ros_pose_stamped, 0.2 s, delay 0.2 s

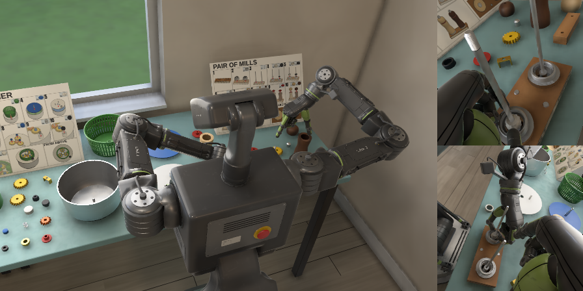R 310 -359 217, -26 4 -97, 18 98 -1, 72, tips 15 -12 123, 16 106 124, 6 44 74, -10 40 66, -21 39 59. L 305 -203 34, -24 -28 -93, -77 63 0, 16, tips 17 -25 106, 17 -68 108, 6 -44 73, -10 -41 63, -22 -40 56. Base. Camera -544 293 1079, 68 -29 -67, -34 -94 6
right_pose: {position: {x: 0.3098, y: -0.3587, z: 0.2174}, orientation: {x: -0.088, y: -0.988, z: -0.008, w: 0.130}}
right_gripper: {position: 0.0716}
right_thumb: {thumb_x: 0.0151, thumb_y: -0.0121, thumb_z: 0.1230}
right_index: {index_x: 0.0156, index_y: 0.1055, index_z: 0.1238}
right_middle: {middle_x: 0.0062, middle_y: 0.0435, middle_z: 0.0742}
right_ring: {ring_x: -0.0097, ring_y: 0.0405, ring_z: 0.0661}
right_little: {little_x: -0.0212, little_y: 0.0391, little_z: 0.0595}
left_pose: {position: {x: 0.3051, y: -0.2025, z: 0.0340}, orientation: {x: 0.420, y: -0.888, z: 0.080, w: 0.170}}
left_gripper: {position: 0.0157}
left_thumb: {thumb_x: 0.0171, thumb_y: -0.0253, thumb_z: 0.1063}
left_index: {index_x: 0.0173, index_y: -0.0682, index_z: 0.1080}
left_middle: {middle_x: 0.0063, middle_y: -0.0438, middle_z: 0.0730}
left_ring: {ring_x: -0.0102, ring_y: -0.0414, ring_z: 0.0629}
left_little: {little_x: -0.0218, little_y: -0.0401, little_z: 0.0560}
base: {forward: 0.0000, left: 0.0000, turn_left: 0.000}

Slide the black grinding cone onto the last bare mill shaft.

right_pose: {position: {x: 0.3099, y: -0.3589, z: 0.2174}, orientation: {x: -0.088, y: -0.988, z: -0.007, w: 0.130}}
right_gripper: {position: 0.0717}
right_thumb: {thumb_x: 0.0152, thumb_y: -0.0122, thumb_z: 0.1230}
right_index: {index_x: 0.0149, index_y: 0.1052, index_z: 0.1242}
right_middle: {middle_x: 0.0062, middle_y: 0.0433, middle_z: 0.0739}
right_ring: {ring_x: -0.0098, ring_y: 0.0404, ring_z: 0.0653}
right_little: {little_x: -0.0210, little_y: 0.0391, little_z: 0.0595}
left_pose: {position: {x: 0.3059, y: -0.2016, z: 0.0355}, orientation: {x: 0.420, y: -0.888, z: 0.080, w: 0.170}}
left_gripper: {position: 0.0158}
left_thumb: {thumb_x: 0.0173, thumb_y: -0.0253, thumb_z: 0.1067}
left_index: {index_x: 0.0172, index_y: -0.0683, index_z: 0.1079}
left_middle: {middle_x: 0.0063, middle_y: -0.0434, middle_z: 0.0743}
left_ring: {ring_x: -0.0101, ring_y: -0.0402, ring_z: 0.0658}
left_little: {little_x: -0.0210, little_y: -0.0391, little_z: 0.0592}
base: {forward: 0.0001, left: 0.0000, turn_left: 0.000}
